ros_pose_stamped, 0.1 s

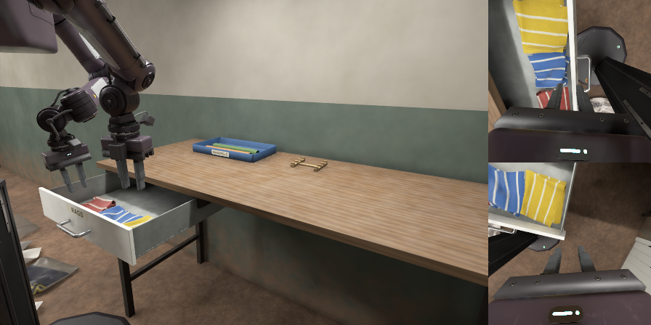R 306 -147 948, 3 5 -100, 84 -54 0, 33. L 130 54 888, 12 8 -99, -86 -50 -14, 27. Base. Camera 374 -869 1202, 28 92 -28, 96 -29 0
right_pose: {position: {x: 0.3065, y: -0.1465, z: 0.9481}, orientation: {x: -0.876, y: -0.482, z: -0.025, w: 0.013}}
right_gripper: {position: 0.0328}
left_pose: {position: {x: 0.1301, y: 0.0539, z: 0.8879}, orientation: {x: -0.864, y: 0.498, z: -0.031, w: 0.062}}
left_gripper: {position: 0.0272}
base: {forward: 0.0000, left: 0.0000, turn_left: 0.000}

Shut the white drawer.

right_pose: {position: {x: 0.3118, y: -0.1577, z: 0.9508}, orientation: {x: -0.871, y: -0.490, z: -0.024, w: 0.012}}
right_gripper: {position: 0.0358}
left_pose: {position: {x: 0.1116, y: 0.0484, z: 0.8790}, orientation: {x: -0.890, y: 0.450, z: -0.034, w: 0.071}}
